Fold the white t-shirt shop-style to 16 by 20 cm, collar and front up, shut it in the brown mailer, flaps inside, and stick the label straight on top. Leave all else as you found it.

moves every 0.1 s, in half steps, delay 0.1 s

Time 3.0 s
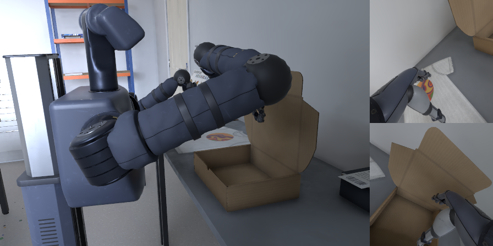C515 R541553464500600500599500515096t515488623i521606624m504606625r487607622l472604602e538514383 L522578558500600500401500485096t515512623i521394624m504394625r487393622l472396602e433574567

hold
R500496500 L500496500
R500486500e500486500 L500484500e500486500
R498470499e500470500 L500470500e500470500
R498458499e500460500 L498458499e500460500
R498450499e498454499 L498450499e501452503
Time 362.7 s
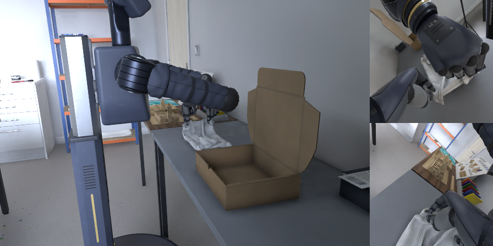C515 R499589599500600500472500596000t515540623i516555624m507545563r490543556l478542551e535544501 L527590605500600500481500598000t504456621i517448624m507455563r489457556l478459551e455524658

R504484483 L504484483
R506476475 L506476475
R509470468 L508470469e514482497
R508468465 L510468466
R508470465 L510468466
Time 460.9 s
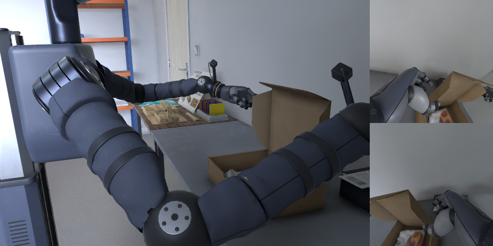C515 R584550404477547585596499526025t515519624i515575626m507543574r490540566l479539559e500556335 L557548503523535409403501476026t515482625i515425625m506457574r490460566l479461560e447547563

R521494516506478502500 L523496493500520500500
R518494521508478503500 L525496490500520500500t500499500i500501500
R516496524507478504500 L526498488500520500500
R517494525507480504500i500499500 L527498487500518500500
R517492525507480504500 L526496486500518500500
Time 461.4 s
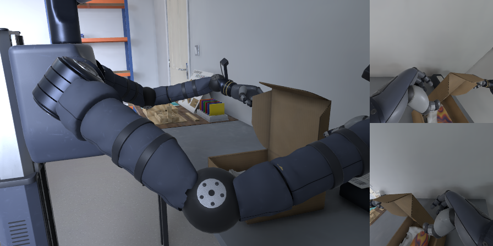C515 R589548410458540581589499546025t515519624i515574626m507543574r490540566l479539559e512552348 L564547500505534406400501495025t515481625i515426625m506457574r490460566l479461560e460549554

R516494524507478504500 L526496488501520498500
R513496520506480502500 L523496491501518498500
R511496516504486500500 L518498490500512500500
R505496510503492502500 L509498494502506501500
hold
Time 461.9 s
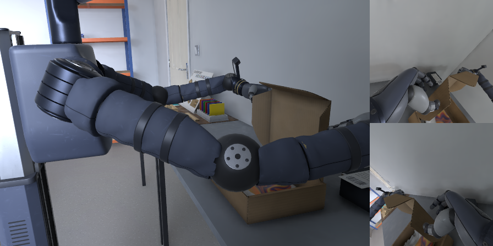C515 R591547415445534576580498559024t515519624i515574626m507543574r490540566l479539559e521544360 L569547497492535407400501509025t515481625i515426625m506457574r490460566l479461560e470547547

L500500500500500500500
hold
L500500500
R499500502 L499500497
R498500506 L500500496
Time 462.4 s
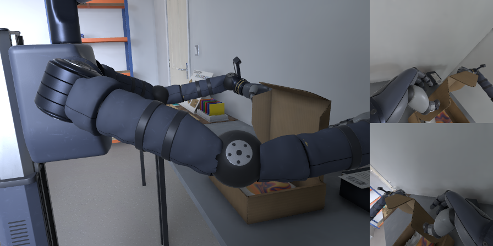C515 R591547415445534576580499559024t515519624i515574626m507543574r490540566l479539559e521544360 L569547497492535407400501509025t515481625i515426625m506457574r490460566l479461560e470547547

R496500510 L501500491
R497500512498500499500 L503500488e502494501
R497500512 L502500485
R494500513 L501498484
R491500514 L501500484
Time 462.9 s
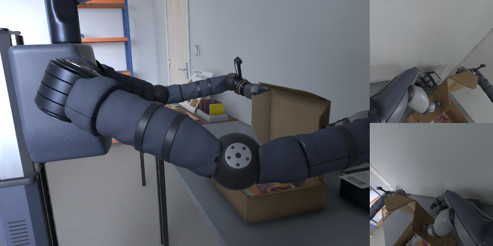C515 R590547418445535576580499559025t514519624i515574626m507543574r490540566l479539559e520546361 L569547494492535407400502509025t515481625i515426625m506457574r490460566l479461560e471546546

R492500512t501501500 L501500484
R492500512 L499500483
R491500514 L498500485
R491498514 L500500486
R491498514 L501500484t501499500
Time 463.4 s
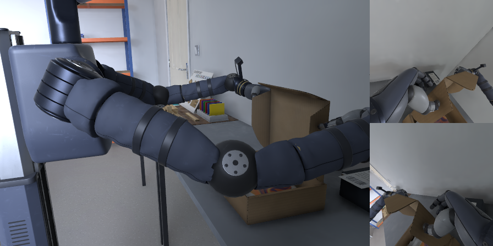C515 R588547421445535575580498560025t514519624i515574626m507543574r490540566l479539559e519548360 L569547490492535407400501509025t515481625i515426625m506457574r490460566l479461560e471547546

R491500514 L501500484
R493500515t502502501 L501500484
R494500513 L501500487t501498499
R495500511 L502500489
Rt502502500
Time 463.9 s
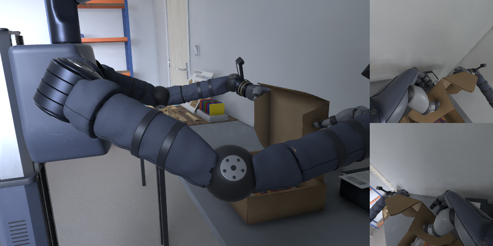C515 R587547424445535576580498560024t514520625i515574626m507543574r490540566l479539559e518550360 L570547486492535407400501510025t515481624i515426625m506457574r490460566l479461560e472547545

L500498496t501497500
L499498497500500500500
hold
Lt502499500i500501500
R494500501501500498500t503502499 L495500497499500497500t501496500i500504500
R488502500502500494500t503503499i500499500 L489502495502500494500t501493499i500507499m500500498r500500498l500499498
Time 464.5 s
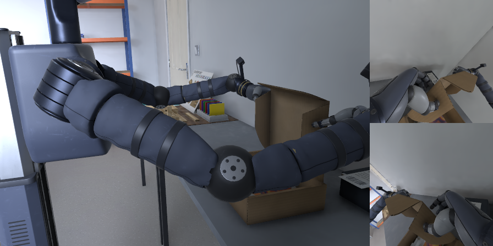C515 R587547425445535576580498560023t514520625i515574626m507543574r490540566l479539559e518551360 L570547486491535407400502510024t514480624i515426625m506457574r490460566l479461560e472548545

R482502495503500488500 L482502495503500488500t501493499i500506499m500500497r500500497l500500498
R474502493505502484500t502500500i500498500e477526469 L477502492504500483500t501493499i501505499m500500497r500500497l500500497
R472504492505502484500t500502500i500495499 L473504490504500483500m500500497r500500497
R472506492505500484500t500506499i501492498m500500498r500501498l500501499 L472506492506500483500t500495500i500504500r500499498l500499498
R474506493505500482500i501494499m500500497r500500497l500500498 L472508492506500483500m500500498r500499498
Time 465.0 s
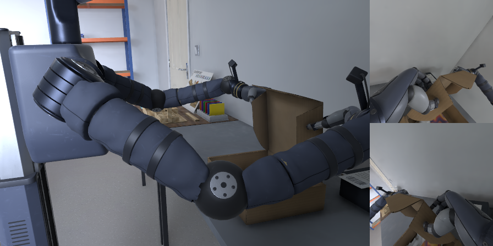C515 R581548423450539577580486559019t516522624i515570625m507543574r490540566l479539559e512557354 L564548484496538408402514510017t515476624i516431625m507457570r490460562l479461556e466552548

R474508493505500482500i500496499m500500497r500500497l500500498 L472508492505500482500i500506499
R475510491506500483500t500505500m500500498r500500498l500500498 L475510491505500482500t500495499l500500499
R475510491505500484500i500496500 L475512491504500483500t500494499i501507499m500499499r500499499
R474510493504500483500m500500499 L475512491504500483500t500495499i501505499m500499498r500499498l500499498
R475512494505500482500t500506499i501495499r500501499 L475514491506500483500t500497500i501503500e473514509
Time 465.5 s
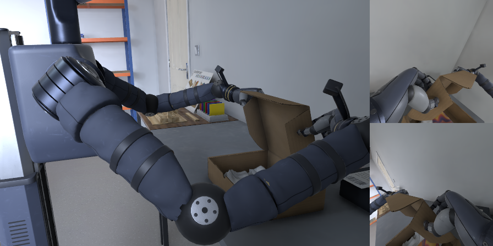C515 R574550421457544579576470558016t516525624i515568625m507543570r490540562l478539556e504564349 L557550482503543410405530511015t515474624i515432625m507456568r490458560l478460555e458558550

R475514494506500483500i501493499m500500499l501501499 L475516491506500483500t500498500i500502500r499500500l501500500
R475516494506500483500t500506499m500501498r500501498l501501498 L475516491505500482500t500499500i500501500m500500501r500501501l501501501
R477516495505500482500i500495499m500500497r500501497 L475518491505500482500t500499500m500501503r500501502l500501502
R477516495505498482500t500503499i500497499m500501498 L477518492505500482500i500501500r500501502l500501502
R477518495506498483500t500502500i500498500r500500499 L479518492505500482500t499500500i500501500m500500503r500500502l500500502
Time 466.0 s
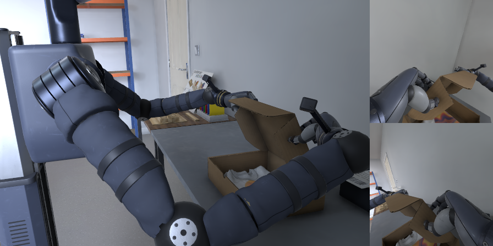C515 R567553419465547581569455556014t516526624i515566625m507544567r490542560l479540554e497570346 L550553481511546412412545513016t515475624i516431625m507456569r490459561l478460555e451564551

R479520496506500483500t500501500i500499500m500500501r500499501 L479520492506500483500r500500502
R479520496505500482500i500499500m500499502r500499502l500500501 L479520492506500483500i500501500m500500502r500500502l501500502
R479520496505500482500t499501500m500499503r500499503l500499502 L479520492505500482500
R481520497506500483500t499500500i500499500l500499502 L481522493505500482500t500499500
R481522497506500483500m499500502r500500502 L483524494505500482500m500500501r500500501
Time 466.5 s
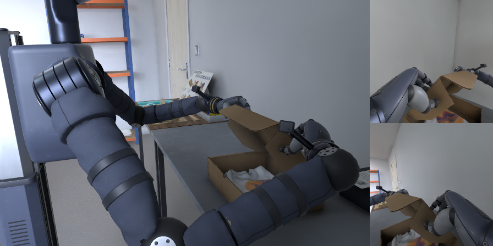C515 R562558417474549583560440554015t516525624i515568625m507543569r490541562l479540556e489577346 L545558479519548414421559515017t515476624i516431626m507457571r490459564l479460558e444571549

R483524496505500482500m499500502l500500501 L483524494505500482500
R483524496504500483500i500499500r500500501l500500501 L483524494505500482500
R482524498505500484500r500500501 L484524492505500482500
R484524499506498483500m500501501l501500501 L485526493506500480500
R485524498505498482500r500500501 L485526493506500480500
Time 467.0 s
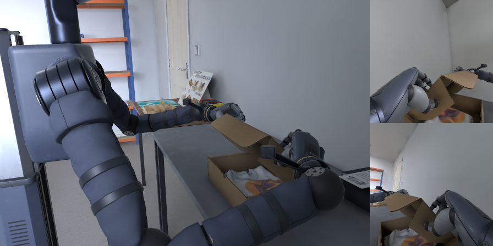C515 R557564416482548586549429550016t515524624i515568626m506543571r490541564l478539557e482582348 L540564478528547416432571518017t515476624i516431626m507457572r490459564l479460558e437579543

R487526499505500482500 L487526494505500482500
R488524500505500484500m500500501 L489524495504500486500t500499500
R491518499505500489500 L490520496503500488500i499500500
R494512501503500492500 L495512497
hold
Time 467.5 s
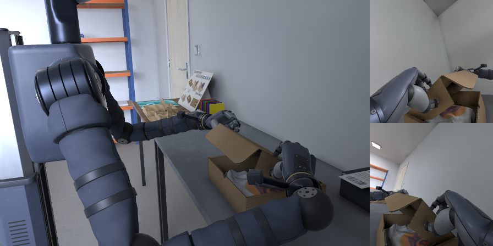C515 R554569415489547588538420547017t515524624i515568626m506543572r490541564l479539558e477586350 L537569477535546418443580521017t515476624i515430626m507457572r490459564l479460558e433584537

L501502498501500498500
Rt501501500
hold
R498502506 L499502502
R496502510e498500496 L497502505
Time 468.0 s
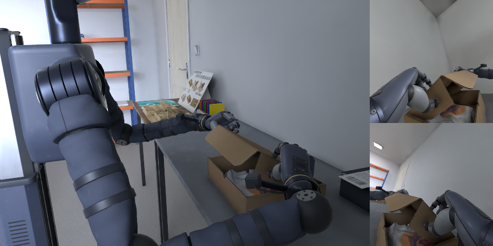C515 R554570415489547588537420547017t515524624i515568626m506543572r490541564l479539558e477586350 L537570477535546418444580521018t515476624i515430626m507457572r490459564l479460558e432584537

R493502515 L494502510e493496507
R488502519501498498500 L490504515501500498500e487496509
R486504522 L487504517e485500505
R486504522501500498500 L487504517499500497500e486502503
R487504520 L488504516
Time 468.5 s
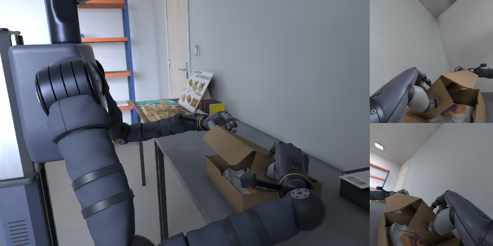C515 R551570419489547588536419547017t515524624i515568626m506543572r490541564l479539558e475587351 L534570481536546419445581522018t514476624i515430626m507457572r490459564l479460558e429584539

R487504520501500498500 L488504516501500498500
R487504520 L489504517
R487504520501500498500 L489504517499502497500
R487504520501500498500 L488504516
R486504522501500498500 L488504516499500497500
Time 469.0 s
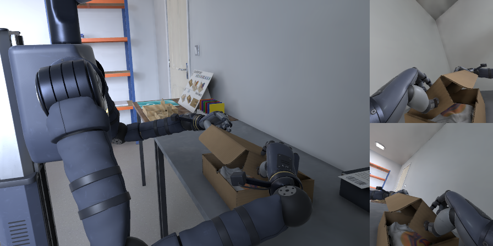C515 R548571424491546588534418546017t515524624i515568626m506543572r490541564l479539558e472589353 L531571486536546419447582522018t514476624i515430626m507457572r490459564l479460558e425584540

R486504522501500498500 L488504516
R487504520501500498500 L488504519501500498500
R489504521 L488504519502500497500
R488504523499498497500 L488504516
R488504519 L490504512
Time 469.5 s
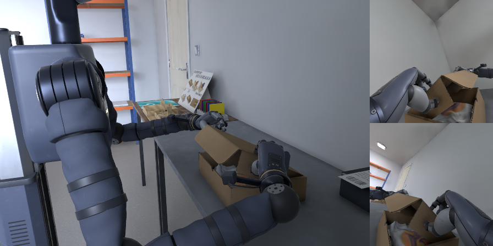C515 R544572429492546588533418546017t515524624i515568626m506543572r490541564l479539558e470590355 L527572491537546419449583523018t514476624i515430626m507457572r490459564l479460558e421584541

R490504515501500498500 L492504509499500497500
L496502507
R498502506
hold
R500500504
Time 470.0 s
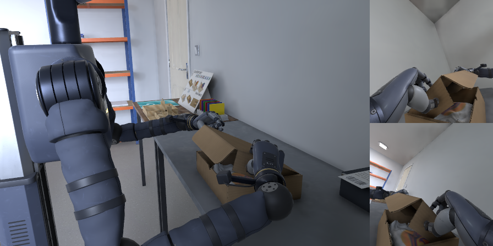C515 R543572431493546588531417546017t515524624i515568626m506543572r490541564l479539558e469591356 L526573493538545419450583523018t514476624i515430626m507457572r490459564l479460558e420584541

Ri500499499
R501500503496496500500t500501500i500499500 L500500500t501500500
R501500503491494499500t500499500i500501500 L500500504t500501500i500499500
R502500501488494497500t500498500i500502500 L498500506t500502500i500498500
R501498498487492494500t500499500i500501500 L498500506t500501500i500499500
R503498499487492494500t500499500i500501500 L500498504t500501500i500499500
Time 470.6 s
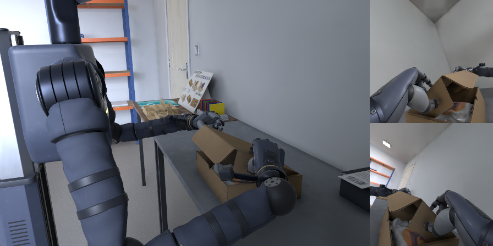C515 R543572430490553584528420553019t514523624i515570625m506543573r490541564l479539558e473589353 L526572494538545419450583523020t514478624i515429626m507457572r490459564l479460558e420584541

R503498499488492497500t501498500i500502500 L500498504t501502500i500498500
R501498498488492497500t501497500i500502500 L498498506t501504500i500496500
R501498498486492496500i500502500 L498500506t501504500i500497500
Rt500498500 L498500506t500502500i500498500
R501500498497498498500t499500500 Lt500499500i500500499m500500501r500500501l500500501
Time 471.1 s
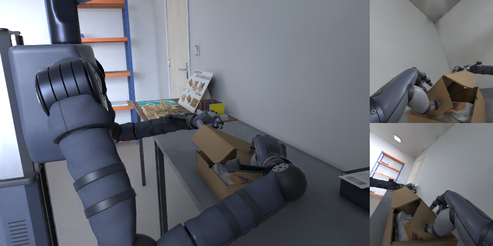C515 R543572430486563576520426564023t515520624i515573626m506543573r490541564l479539558e479585350 L525572495538545419450583523026t514481624i515425626m507457572r490459564l479460558e420583541

Rt500502500 Li500501500
Rt500502500i500499500 Li500501500m500500502
Lt500501500i500499500
L497496508
L493492522r500501501l500500501
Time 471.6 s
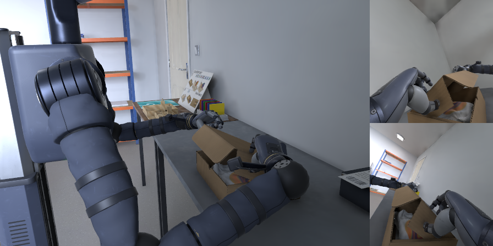C515 R543572430486563576519426565022t515521624i515573626m506543573r490541564l479539558e479585350 L525572496538545419450583523025t515481624i515425625m507457574r490459565l479461559e419583542

L489486529501500503500t500504500i500497500e488482523
Ri500498500 L489482529503498507500t500502500i500499500
L491478514505492510500t500505500i500496500
L495478497506488516500t500501500i500499500
L497476486507486519500t500505500i500495500
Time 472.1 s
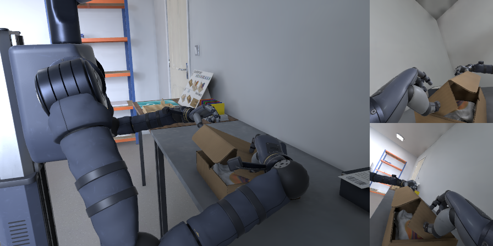C515 R543572430486563576519426565022t515521624i515573626m506543573r490541564l479539558e479585350 L523567501538551423442578523031t514485624i515421625m507457574r490460566l479461560e415576549

L498476485509486520500t501501500i500499500
L498476485509486520500t501506500i500494500
L498476485507484519500t500501500i500499500
L498476485507484519500t500506500i500494500
L498476485509486520500t500502500i500499500
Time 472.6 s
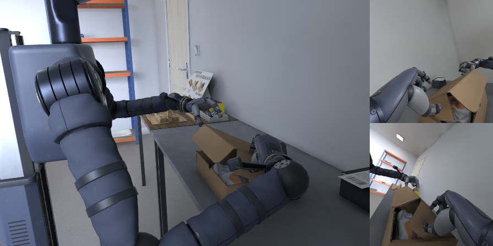C515 R543572430486563576519426565022t515521624i515573626m506543573r490541564l479539558e479585350 L522561497538564433425564519039t515490624i515416626m507457574r490460566l479461560e414557564

R500500500 L496476483509486520500t500506500i500494500
L495476485507486519500t500501500i500499500e516464515
L498476485507486519500t500506500i500494500e520504498
L500478486507484519500t500502500i500499500
L503484481507484519500t500505500i500495500
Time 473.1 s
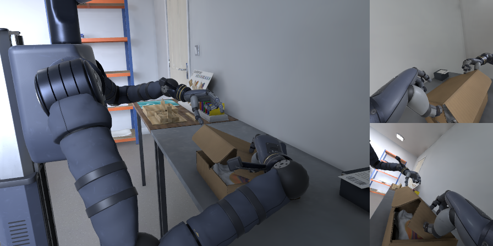C515 R543572430486563576519426565022t515521624i515573626m506543573r490541564l479539558e479585350 L521555493533575443413548513048t515496624i515410626m507457574r490460566l479461560e420548569

L506492473507486519500t500502500i500498500
L505498465509486520500t500504500i500496500
L506502464509484520500t500502500i500498500
L506500464510484518500t500503500i500497500
Ri499498499 L505500463509486520500
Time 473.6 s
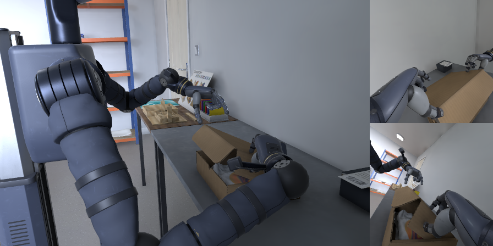C515 R543572430486563576519426565022t515521624i515573626m506543573r490541564l479539558e479585350 L523555485526585454405531502055t515501625i515405626m507457574r490460566l479461560e437556562

L505500463509486520500t500503500i500498500
L506502464509486520500
Ri500499500 L506502464509486520500t500503500i500498500
L505502463510486518500
L505502463510486518500t500502500i500497500
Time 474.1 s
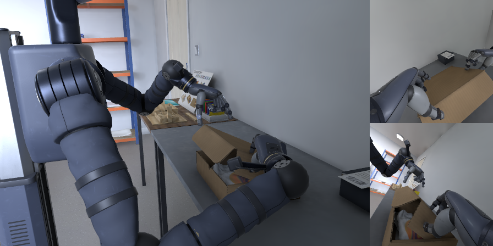C515 R543572430486563576519426565022t515521624i515572625m506543573r490541564l479539558e479585350 L524556475515592464401513491061t515505624i514402626m507457574r490460566l479461560e458556551

Ri501499500 L506500464509486520500
L506500464509486520500t500502500i500498500
L506502464509486520500
L507512467508488517500t500501500
L508528472506490513500e528492471
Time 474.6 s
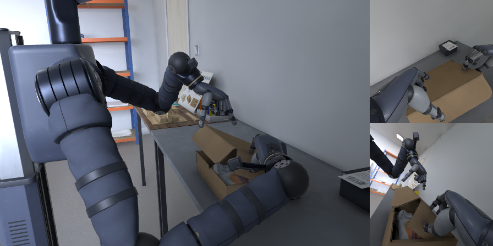C515 R543572429486563576519426565022t515521624i516572625m506543573r490541564l479539558e479585350 L525557465502596473403496478064t515508624i515400626m507457574r490460566l479461560e475552538

L508534479504494509500e515486491
L507532485502496504500e507490497
L504522493502498501500e502500497
L502510497e501502498
hold
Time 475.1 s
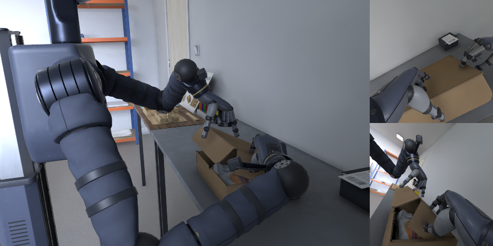C515 R543572430486563576519426565022t515521624i516572625m506543573r490541564l479539558e479585350 L527564462499597475404492474064t515508624i515401626m507457574r490460566l479461560e477551536

Ri500499501
hold
L497502501
L498506499499500502500
Ri500498499 L501510498
L501510498
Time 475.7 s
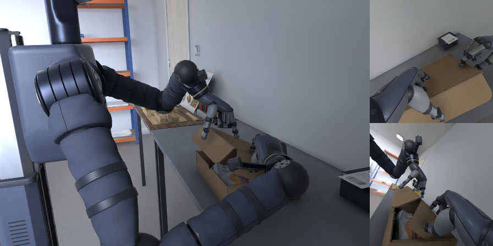C515 R543572429486563576519426565022t515521624i515572626m506543573r490541564l479539558e479585350 L526565461498597475404492474064t515508624i515401626m507457574r490460566l479461560e477552536

L499510497
L499510497
L499508497
Li500498499
Li501497499
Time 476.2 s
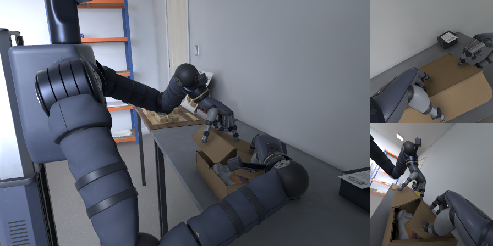C515 R543572430486563576519426565022t515521624i515572626m506543573r490541564l479539558e479585350 L526567461499597475404492474064t515508624i515401626m507457574r490460566l479461560e477553536

L500500500
Ri500499500 Li501496499
R503496492t500498500i500501500
R506492480t500499500 Li500496499
R511488467t500495500i499506500m500500501r500500501l500500501 Li500499500
R516486456t500500501i499502500 Li499501500
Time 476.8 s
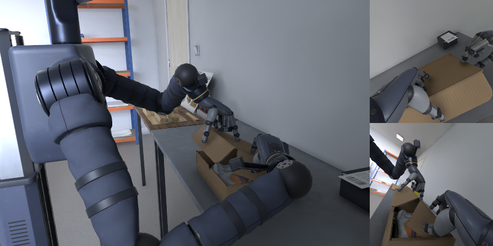C515 R545571425486563576519426565025t515519624i515574626m506543573r490541565l479539558e480584348 L526567461499597475404492474066t515508624i516397625m507457574r490460566l479461560e477553536

R523484467495498497500t500495500i500505500m500500501r500500501
R528486497486496491500t501500500i500499500m500500501l500500501 Li500501500
R531486518479494489500t500495500i500505500
R531486522477492488500t500499500i500500499
R532484520478492486500t500495500i500505500
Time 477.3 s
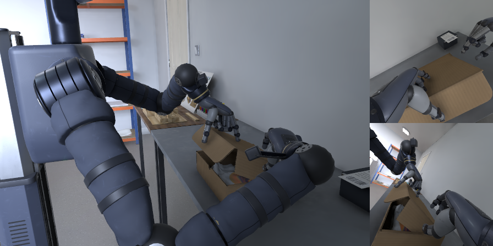C515 R552567424488574566511435575031t515515625i515579625m506543574r490541566l479539560e491577348 L526567461499597475404492474066t515508624i515398625m507457574r490460566l479461560e477553536

R533486519478492486500t500499500i500501500
R532486520480494487500t500495500i500505500
R532486520480494487500t500499500i500501500 Li500501501
R531486522478494486500t500495500i500504500
R531488522478492486500t500499500i500501500
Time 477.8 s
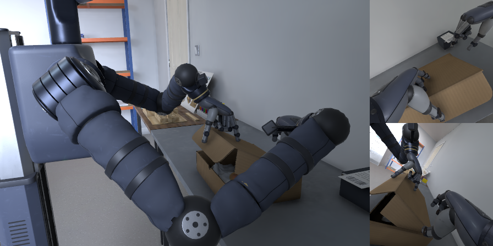C515 R562564429494587549498451587037t515511625i515583625m506543574r490541566l479539560e505567353 L526567461499597475404492474065t515508624i515398625m507457574r490460566l479461560e477553536

R526498531480492487500t500496500i500504500
R520510543481494488500t500499500i500501500
R517518551481494488500t500496500i500504500 Li499501500
R516520553483494489500t500499500i500501500
R517522551483494489500t500496500i500504500
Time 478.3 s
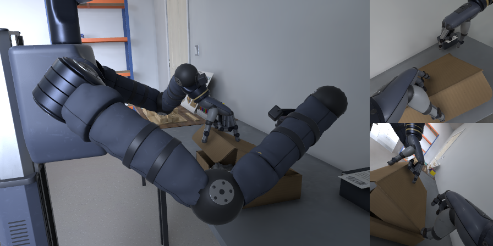C515 R568567440501595532487469594044t515507625i515587625m506543574r490541566l479539560e514560364 L526567461499597475404492474065t515508624i515398625m507457574r490460566l479461560e477553536

R517522551483494487500t500498500i500501500 Li500502500
R517520551483494487500t500495500i500504500 L500500500499500502500
R516520553483494489500t500498500i500502500 Li500503501
R516522553483494489500t500496500i500504500 Li500504501
R517522551481496488500t500498500i500502500 Li500505502
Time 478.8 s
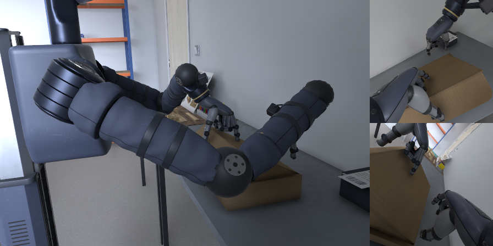C515 R573574454509598515479487597050t515502625i515591626m506543574r490541566l479539560e520555377 L527567461498597474404491474065t515508624i515400625m507457574r490460566l479461560e477553536

R516522550484496488500t500496500i500504500 Li500506501
R513524551486494489500t500498500i500502500
R507528549490496494500t500498500i500502500
R500532545
R496536540499500497500 Li500503501
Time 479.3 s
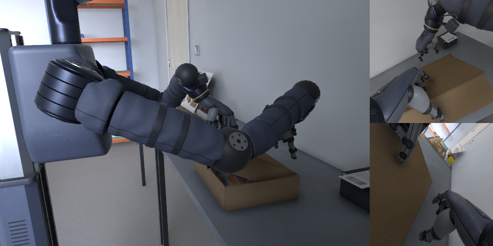C515 R577581467516599505475499597056t515498625i515595626m506543574r490541566l479539560e522551391 L527567461498597474404491474062t515508624i515404626m507457574r490460566l479461560e477553536

R494540536 Li501503501
R491538525 Li501504501
R491532511
R494522501 Lt500501500
hold
